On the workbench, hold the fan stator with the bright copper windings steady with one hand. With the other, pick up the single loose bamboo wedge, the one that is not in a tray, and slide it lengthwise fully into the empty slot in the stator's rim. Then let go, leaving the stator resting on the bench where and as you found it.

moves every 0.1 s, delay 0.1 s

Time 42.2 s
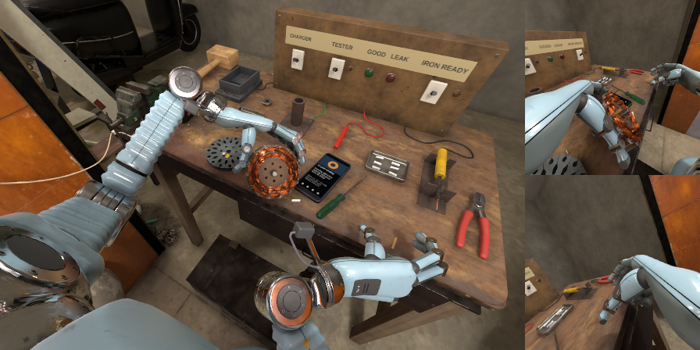C550 R560601299533542584594485470073t516541628i525630627m507631627r490563572l479561563e536617209 L504601341510581443402497480108t516487621i525335621m507335622r489334617l472337596e428591303

R497488525487487497500t500512500i500488500m500488500e508498517
R496489524488488496500t500512500i500488500m500488500
R495490524488488496500t500512499i500488500m500488500
R495490523488488497500t500512499i500489500m500488500
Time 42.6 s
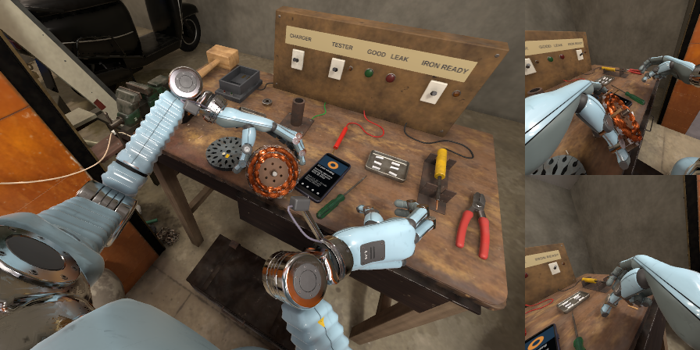C550 R558597311520557579597477493046t516553628i525615627m507616628r490563572l479561563e539616217 L504601342510581443402497480108t516487621i525335621m507335622r489334617l472337596e428591303

R495490521488488497500t500512499i500495500m500495500
R494492520487487497500t500510501i500496500m500496500
R496495517487487496500t500509500i500499500m500499500
R500497513488488496500t500502499i500496499m500496499r500500499l501500499
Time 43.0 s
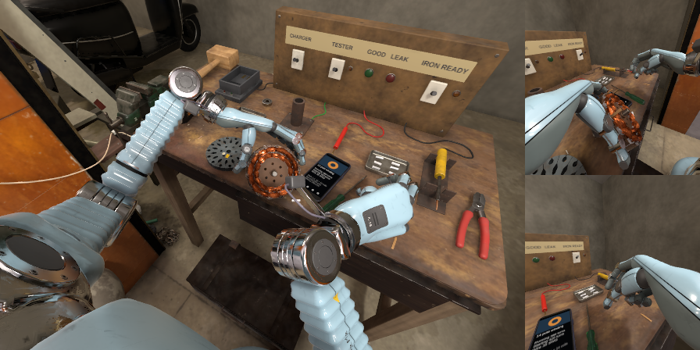C550 R555594320509572569595473516021t516568627i525605627m507606628r490563572l479561563e541614225 L504601342510581443402497480108t516487621i525335621m507335622r489334617l472337596e428591303

R504500510488488497500t500498501i500499500m500499500r500501500l501500500e515497509
R508503507488488497500t500502500r500501500e519497506
R510505504488488497500t500504500i500499500m500498500r500500499l501500499
R509506502488488497500t500503498i500501500m500501500r500499500l501500500e523496503
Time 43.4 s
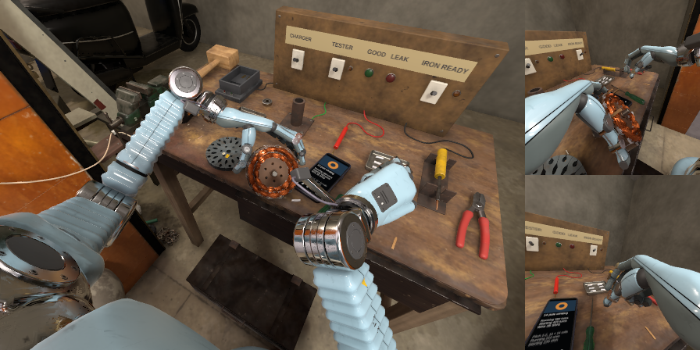C550 R556594325501584555588473539015t516571628i526603627m507603627r491563572l479561563e547613229 L504601341510581443402497480108t516487621i525335621m507335622r489334617l472337596e428591303

R509506501487488496500t500501500i500499500m500499500r500500499l501500499e532493505
R510505500487488496500t500504498i499497499m500497498r500500497l501500497e532491505
R510505498488488497500t500498501i500499500m500499500r499500500l501500500e525493503
R511506496488488497500t500502499i500498500m500498500r500500498l500500499e521494501
